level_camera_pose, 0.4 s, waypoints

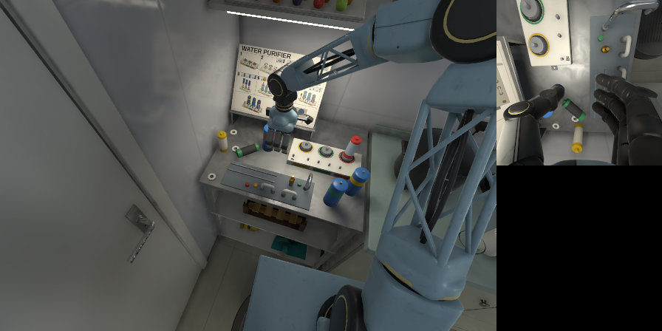R 137 676 619, 9 99 5, -41 8 -91, 54, tips 0 -40 176, 30 37 178, 0 37 178, -30 37 178. Base. Camera 1674, 0 81 59, 100 0 0
R534669405509599505459508409054t500500500i500500500m500500500r500500500 B500500500

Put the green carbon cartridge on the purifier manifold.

R516673420511599506511505401054
